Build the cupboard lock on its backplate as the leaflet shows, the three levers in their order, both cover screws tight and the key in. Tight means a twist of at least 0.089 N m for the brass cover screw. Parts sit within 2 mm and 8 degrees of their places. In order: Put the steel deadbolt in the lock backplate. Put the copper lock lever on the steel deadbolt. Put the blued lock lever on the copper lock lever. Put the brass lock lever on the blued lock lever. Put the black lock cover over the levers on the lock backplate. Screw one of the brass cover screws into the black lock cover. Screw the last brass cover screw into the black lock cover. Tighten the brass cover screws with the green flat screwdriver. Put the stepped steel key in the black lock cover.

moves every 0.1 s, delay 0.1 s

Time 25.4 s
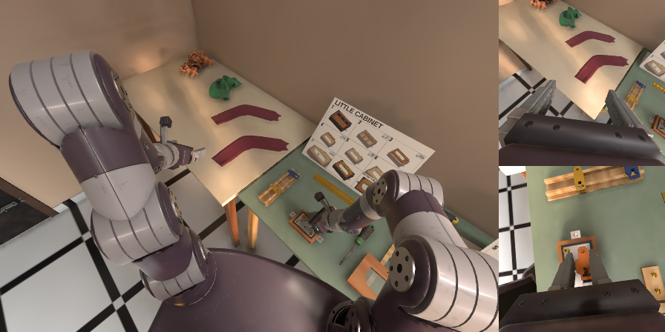C554 R559708336466586539574499567029e574592297 L452641370517566573596505474094e455541300

R501502499
hold
R500499499
hold
hold
R500499499500500501514
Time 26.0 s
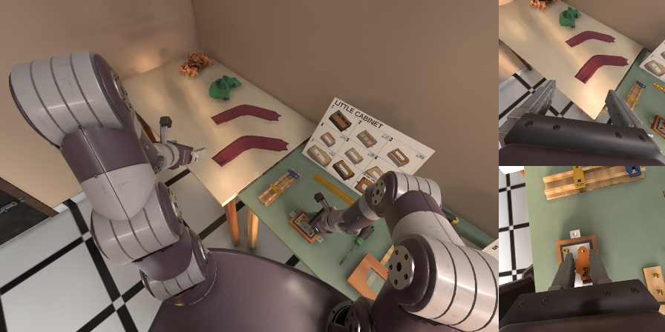C554 R559708336466586539574499567029e574592297 L452641370517566573596505474094e455541300

R500499499500500501506
R500499499500500500500
hold
hold
hold
R501494498
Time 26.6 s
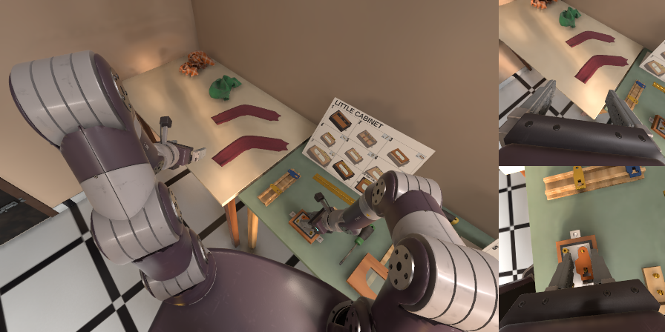C554 R559708336466585539574499567035e574592297 L452641370517566573596505474094e455541300

R501488499500500500497
R500479506
R498474515
R496480532
R494491547
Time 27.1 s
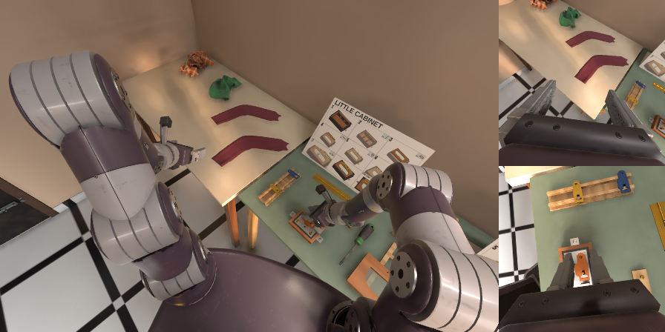C554 R558699344466586539574499567032e572584299 L452641370516566574596505474094e455541301

R493497555
R494498556
R494497556501500501500
R494497556
R493497556
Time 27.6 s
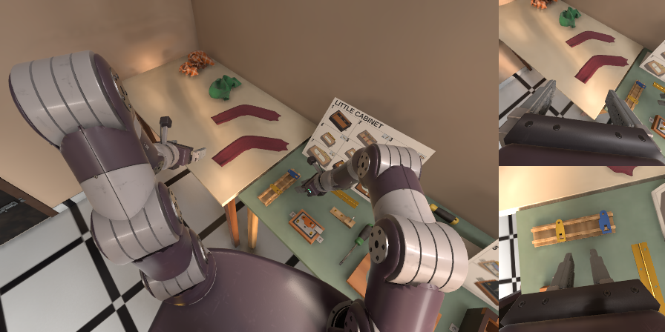C554 R555698373465585538574501567032e569590314 L452641370516566573596505474094e455541300

R493498555
R495504545502500500500
R497510534
R498513520
R500512509
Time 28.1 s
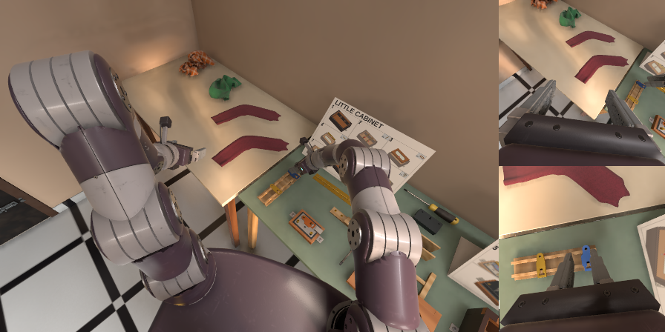C554 R552701394465585538574500568032e567605322 L452641370516566573596505474094e455541300

R500509503
R501506500
hold
hold
R500499499
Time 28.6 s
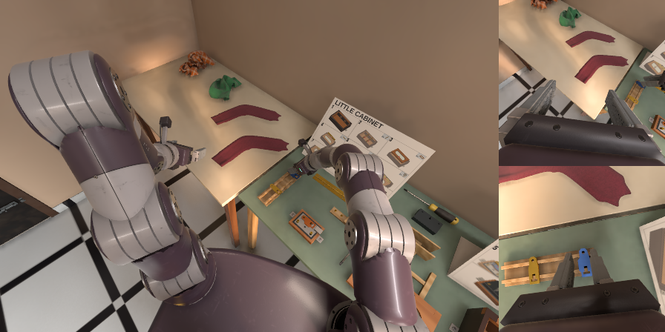C554 R552704395465585539574500567032e567608322 L452641370517566573596505474094e455541300

hold
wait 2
R501505499
R501512498
R501513498
R500511499
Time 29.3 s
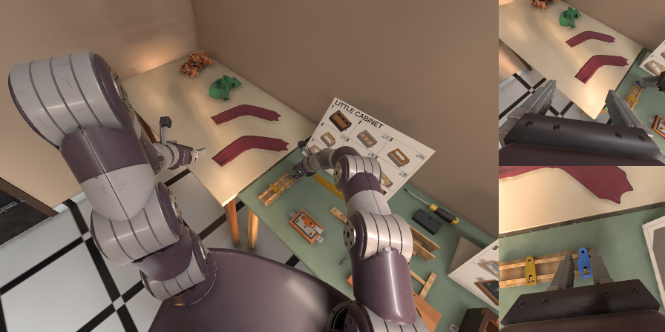C554 R552709395465585539574500568032e567612322 L452641370517566573596505474094e455541300

R500507499
R500504499
hold
R501500499
R501499499500500501485
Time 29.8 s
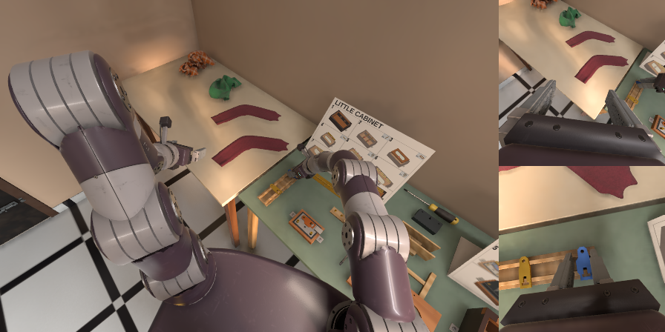C554 R552711395465585539574500567032e567615322 L452641370517566573596505474094e455541300

hold
hold
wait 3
R500494498
R500489498500501499500
R500485499
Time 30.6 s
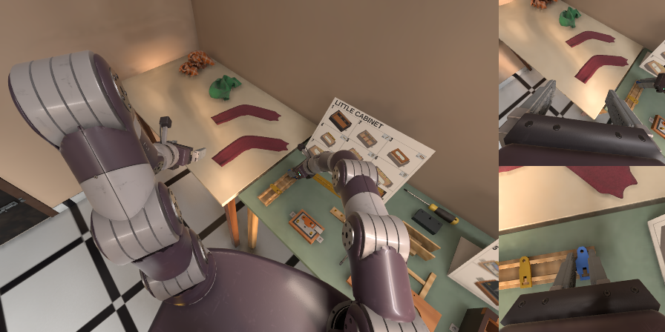C554 R552710395464585539574500567026e566613322 L452641370517566573596505474094e455541300

R500482497
R502475489
R503471478
R505479462
R506491449
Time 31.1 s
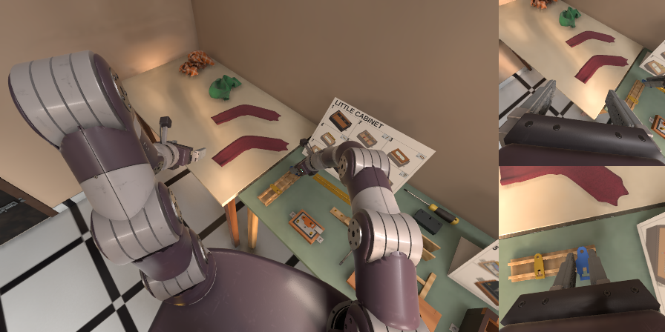C554 R553698389465585540575499567026e567596318 L452641370517566573596505474094e455541300

R507498443
R507500441499499501500
R507500442
R506500443
R506501444
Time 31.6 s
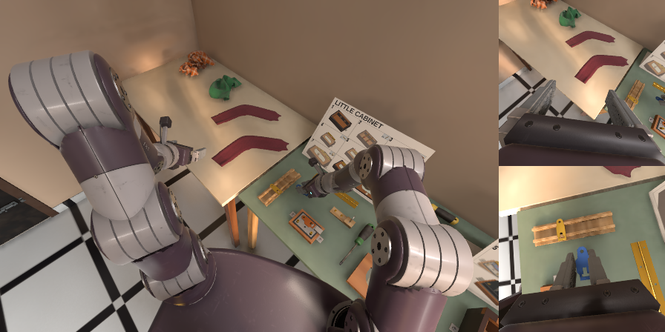C554 R556697360465584540575499567026e571586306 L452641370517566573596505474094e455541300

R506502446500500500500
R505505455
R503509467
R502512479
R501512489
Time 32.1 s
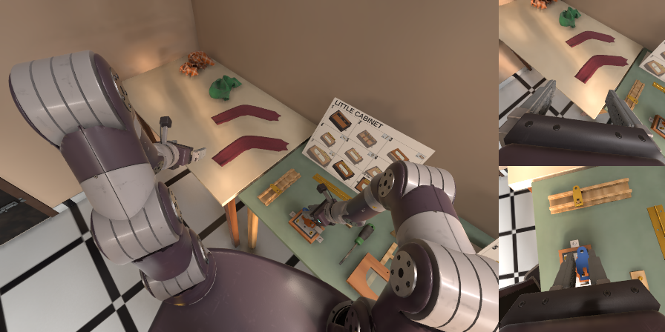C554 R559700338465584541575499567026e574586296 L452641370517566573596505474094e455541301

R501509495
R500505498
R500502499
hold
hold
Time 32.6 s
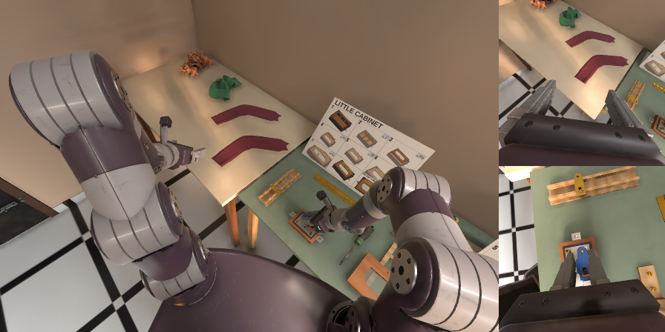C554 R559704336465585540575499567026e575588296 L452641370517566573596505474094e455541300

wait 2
R500500499
R500502499500499500500
R500503499
R500503499
R500503499
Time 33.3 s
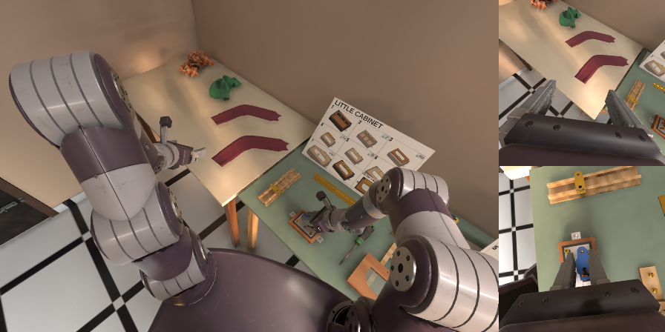C554 R559705336465585540574499567026e575590297 L452641370517566573596505474094e455541300

R500503499
R500503499
R501503499
R501502499
hold
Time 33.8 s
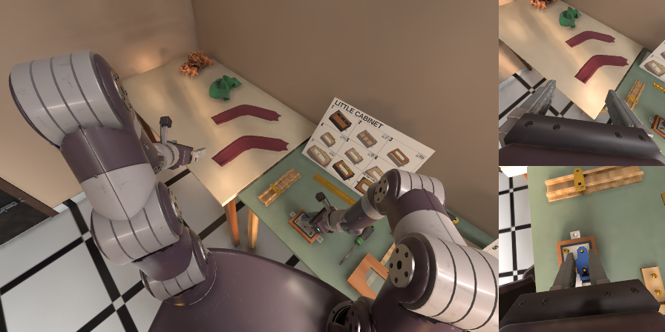C554 R559707336464585540574499567026e575592297 L452641370517566573596505474094e455541300

hold
hold
R500499499500500500514
R500499499500500500506
hold
hold
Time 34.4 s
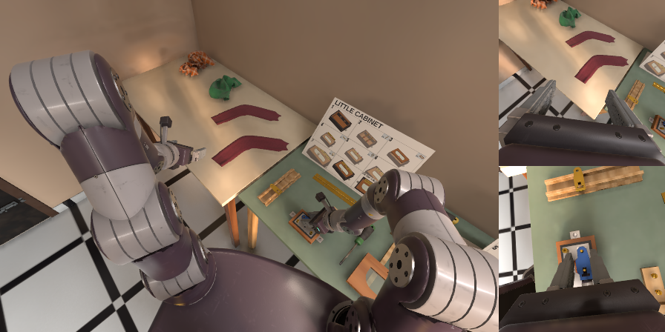C554 R559707337465585540574499567032e575592297 L452641370517566573596505474094e455541300

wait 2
R500495499
R500489499
R498481501
R495476506500500500497
R486480519
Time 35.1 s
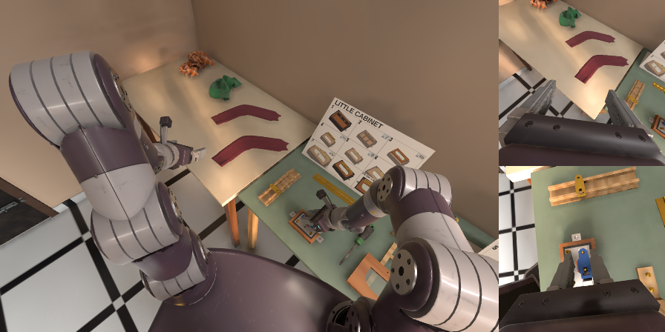C554 R558700338465585540574499567029e573585296 L452641370517566573596505474094e455541300

R476489532499500500500
R471495539
R469498540499500500500
R469499540
R470499540500500499500
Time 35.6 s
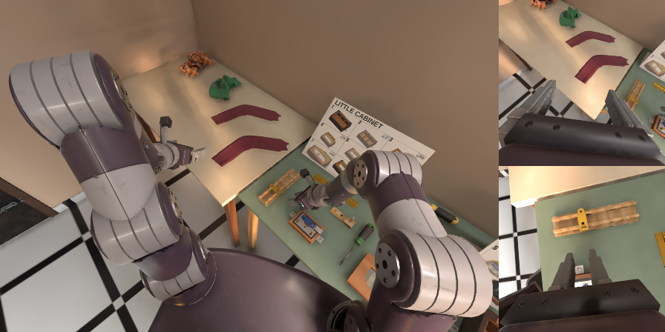C554 R543697357465586538574500567029e562585306 L452641370516566573596505474094e455541300

R471499539500500499500
R473500536
R480507527500500500500
R487512518
R493513510
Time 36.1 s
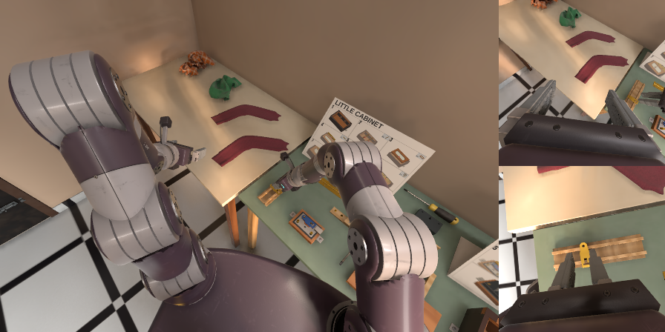C554 R531701374466587536574501567029e553592316 L452641370516566573596505474094e456541300

R498510504
R500507501
R501505499
R501502499
hold
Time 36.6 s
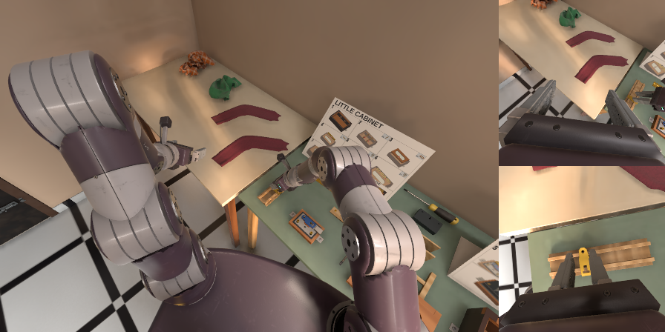C554 R530705375466587537574500568029e552596317 L452641370517566573596505474094e455541300

hold
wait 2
R500505499
R500512500
R501513500
R501511499
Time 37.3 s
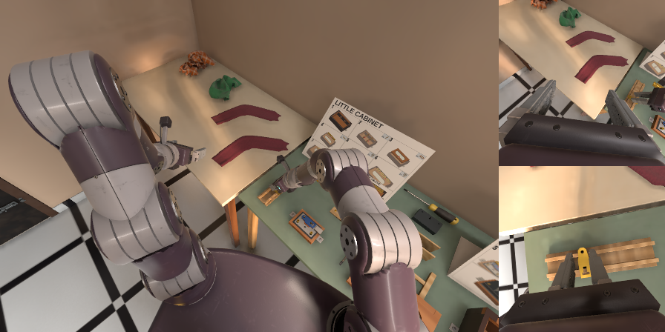C554 R530709376466587537574500567029e552600318 L452641370517566573596505474094e455541300

R501507498
R501504499
hold
R500500499
R500499499500501500485
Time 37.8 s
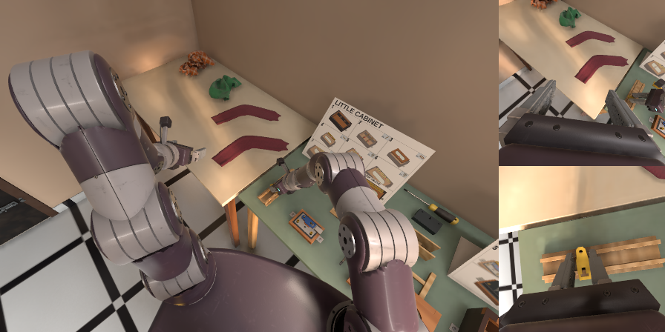C554 R530711376466586537574500567029e552603318 L452641370517566573596505474094e455541300

hold
hold
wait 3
R501495498
R501490498
R500484499500499500500
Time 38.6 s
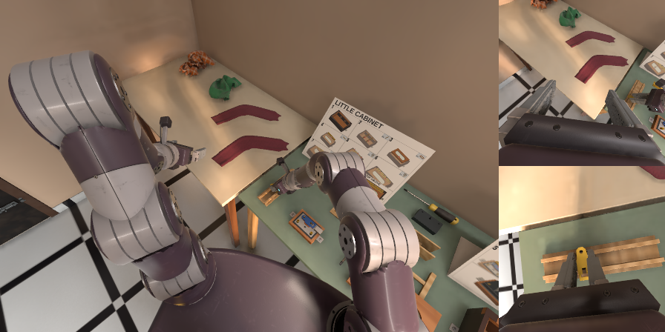C554 R530709375466586537574500567023e552601317 L452641370517566573596505474094e455541300

R501480497
R507474490
R515472480
R524481467500500500500
R531493457
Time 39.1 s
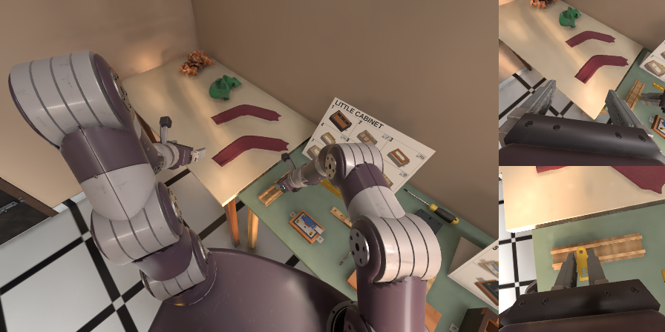C554 R536698368466586538574500567023e556588312 L452641370517566573596505474094e455541300

R535499453
R535501454
R533501454
R532502455
R526505463500500500500
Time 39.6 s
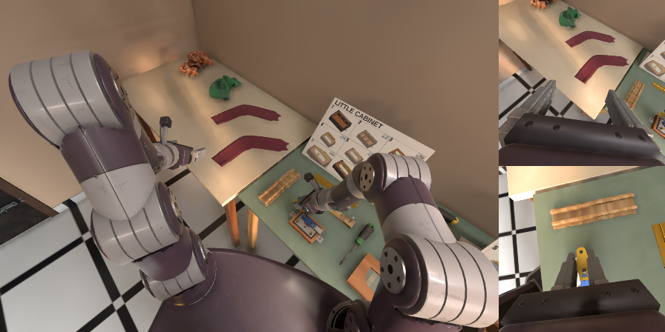C554 R554698345466586538574499567023e569583299 L452641370517566573596505474094e455541300

R520509472
R512512483
R506512491
R502510496
R501506498
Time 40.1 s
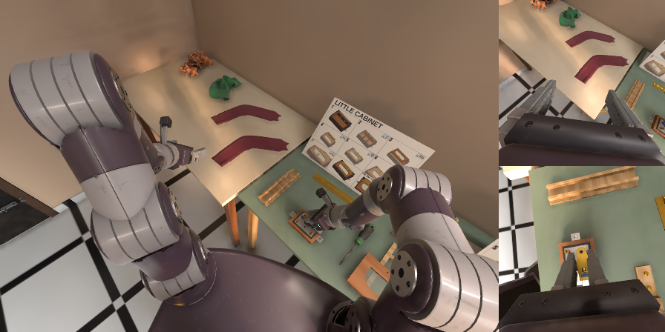C554 R560704336466586538574500567023e574588296 L452641370517566573596505474094e455541300

hold
hold
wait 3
R500500499
R499502499
R499503499
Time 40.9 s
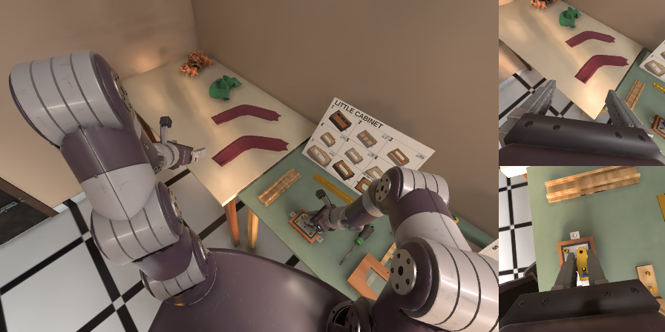C554 R560705337466586538574499567023e574589297 L452641370517566573596505474094e455541300

R500503499
R500502499
hold
hold
hold
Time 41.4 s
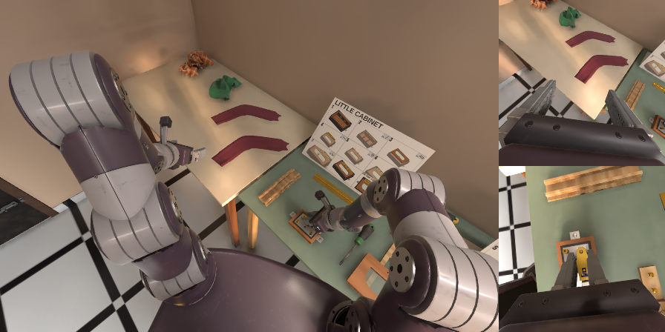C554 R560706337466586538574499567023e574590297 L452641370517566573596505474094e455541300

R501496499
R501493499
R500493499
R500495499
hold
hold
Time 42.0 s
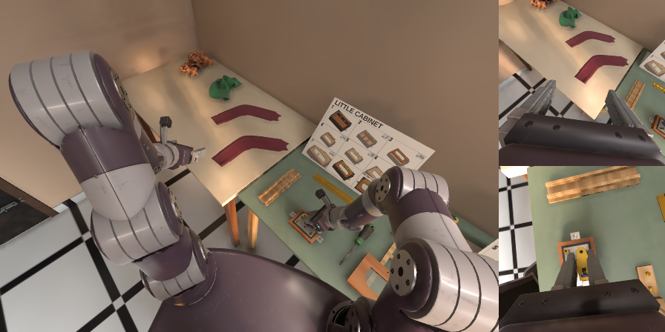C554 R560704337466586538574499567023e574588296 L452641370517566573596505474094e455541300

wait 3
R500500499
R500502500
R499503500500499500500
R500504499
R500504499e502504504
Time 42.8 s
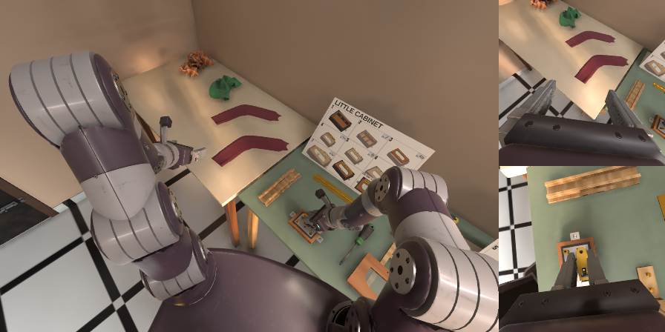C554 R559705337466586538574499568023e574589297 L452641370517566573596505474094e455541300

R500503499e502503504
hold
R500500499
hold
hold
R500499499500500501515
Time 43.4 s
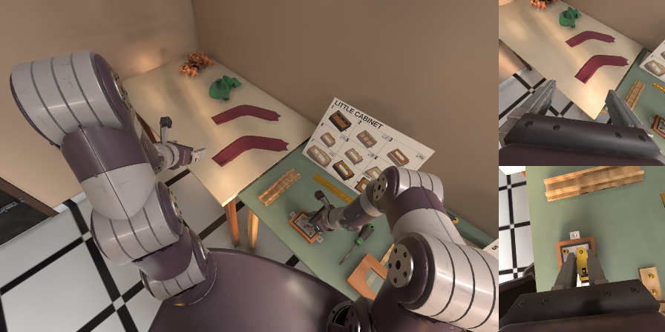C554 R559707337466586538574499568023e574590298 L452642370517566573596505474094e455541301

R500499499500500501506
hold
hold
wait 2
R501496499
R501491499501500499500
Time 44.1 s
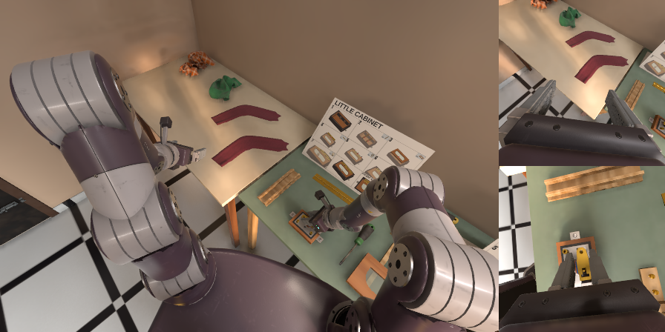C554 R559707337465586537574500568029e574590298 L452642370517566573596505474094e455541301

R500483499
R500478499
R500476499
R500478499
R500483499
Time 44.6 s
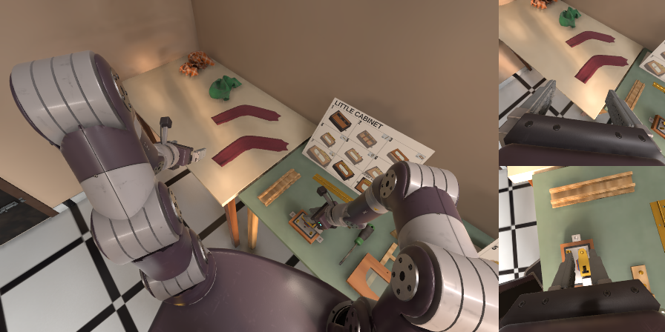C554 R560697337466586538574499568029e573580295 L452642370517566573596505474094e455541301

R500488500
R500492500
R500495499
hold
R500498499
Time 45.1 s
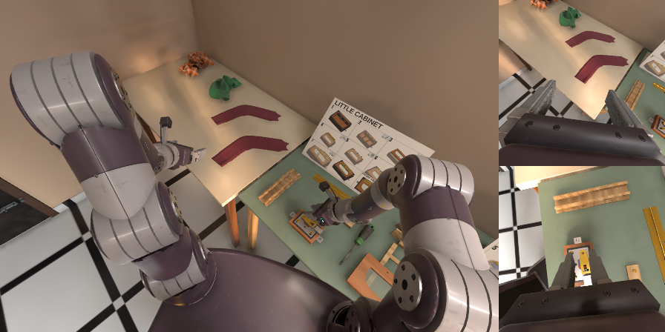C554 R560692337466586538574499568029e573577294 L452642370517566573596505474094e455541301

R500499499
hold
hold
hold
B499497501
B498490506
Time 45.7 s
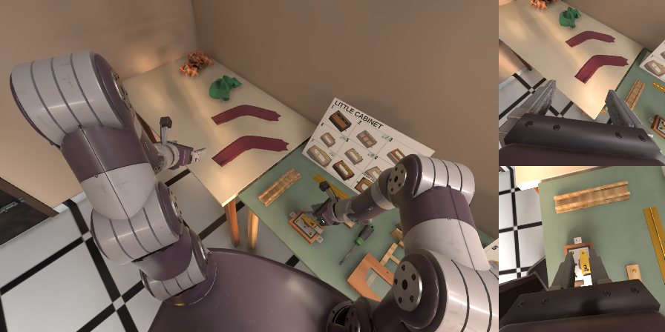C554 R560692337466586538574499568029e573577294 L452642370517566573596505474094e455541300

B495479512
B492468518
B490458523
B489449528
B488442532
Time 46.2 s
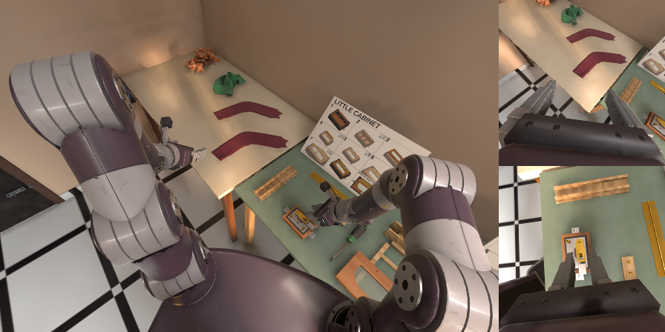C554 R560692337466586538574499568029e574577294 L453641370517566574596505474094e456541300

B487437535
B486435537
B486435537
B487437535
B488440533
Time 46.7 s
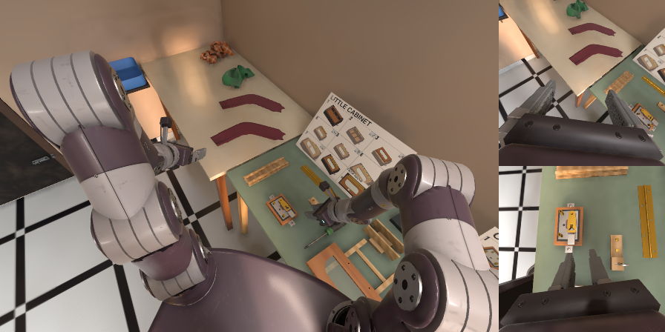C554 R559692337466586538574499568029e573577295 L452641371517566574596505474094e455541301

B488446530
B490454526
B491462521
B494473515
B496485509
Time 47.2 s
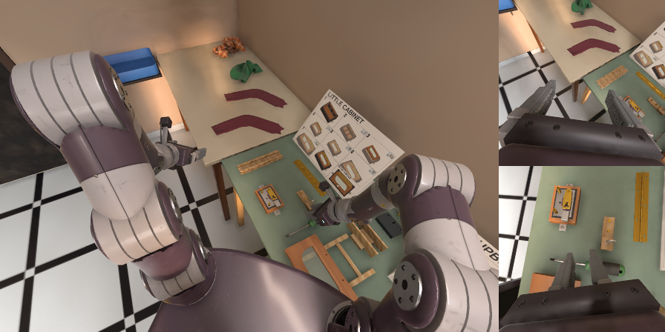C554 R559692337466586538574499568029e572577295 L452641371516566574596506474094e454541302

hold
hold
hold
hold
hold
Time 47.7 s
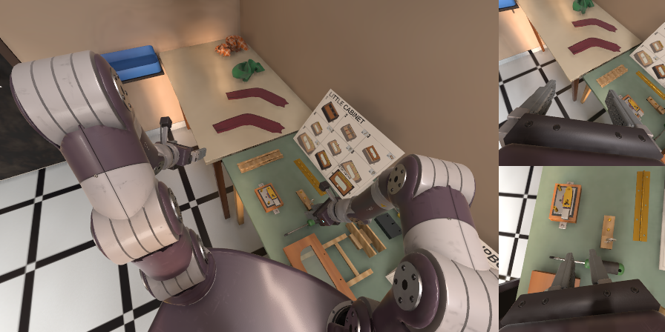C554 R560692337466586538574499568029e574577294 L452642370517566573596505474094e456541300

hold
hold
hold
R508500499499501499540
R519501498497502499540
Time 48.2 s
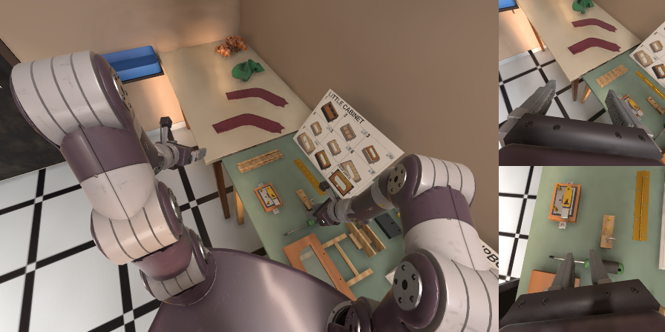C554 R561692337467586538574499567050e574577294 L452642370517566573596505474094e455541301

R533502498494504498527
R545503497492505496500
R553503497491506495500
R556503497490507495500
R557503498490507494500
